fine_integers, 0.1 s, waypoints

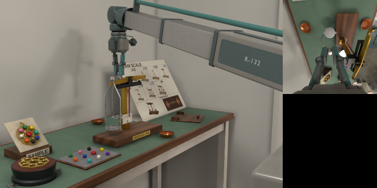R 881 -322 250, 0 0 -100, -100 0 0, 14. Base. Camera -23 765 385, 58 -80 -16, -81 -59 0
88108,-32190,24965,-22150,22236,8,1351,0,0,0

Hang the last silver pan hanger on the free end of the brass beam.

81837,-39140,26933,-22248,22140,61,0,-45,-10,1
